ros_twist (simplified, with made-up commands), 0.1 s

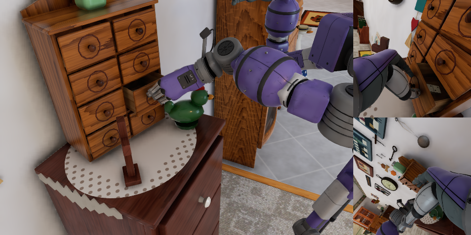R 262 -363 343, 55 83 -1, 83 -55 3, 96, tips 15 -12 123, 21 106 124, 4 106 125, -13 107 122. L 616 -243 161, 35 -71 -62, -90 -44 0, 20, tips 15 -22 124, 15 -71 126, 6 -43 74, -10 -40 66. Camera 769 439 564, -23 -78 -58, -95 32 -5

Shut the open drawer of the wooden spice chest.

right_twist: {linear: {x: 0.000, y: 0.000, z: 0.000}, angular: {x: 0.00, y: 0.00, z: 0.00}}
right_gripper: {position: 0.096}
right_thumb: {thumb_x: 0.000, thumb_y: 0.000, thumb_z: 0.000}
right_index: {index_x: 0.000, index_y: 0.000, index_z: 0.000}
right_middle: {middle_x: 0.000, middle_y: 0.000, middle_z: 0.000}
right_ring: {ring_x: 0.000, ring_y: 0.000, ring_z: 0.000}
left_twist: {linear: {x: 0.036, y: -0.060, z: 0.001}, angular: {x: 0.00, y: 0.00, z: 0.00}}
left_gripper: {position: 0.021}
left_thumb: {thumb_x: 0.001, thumb_y: 0.000, thumb_z: 0.010}
left_index: {index_x: 0.000, index_y: 0.000, index_z: 0.000}
left_middle: {middle_x: 0.000, middle_y: 0.000, middle_z: 0.000}
left_ring: {ring_x: 0.000, ring_y: 0.000, ring_z: 0.000}
